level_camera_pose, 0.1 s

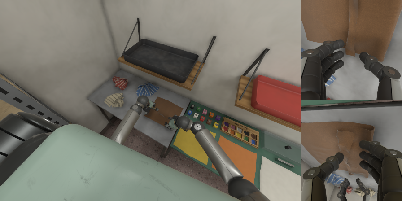R 153 789 356, -16 90 42, -54 28 -80, 30, tips 0 -25 145, 23 23 146, 0 23 147, -23 23 147. L -7 792 479, 18 93 32, -47 37 -80, 30, tips 0 25 145, 23 -23 147, 0 -23 146, -23 -23 147. Base. Head 23 54. Camera 845, 0 81 58, 100 0 0
R538697339484590542446528420030t500500500i500500500m500500500r500500500 L498698370518593532453537420030t500500500i500500500m500500500r500500500 B500500500 E500500

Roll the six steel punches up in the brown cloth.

R539701340476586545445526421030 L499702372518593532453537420031 E499500
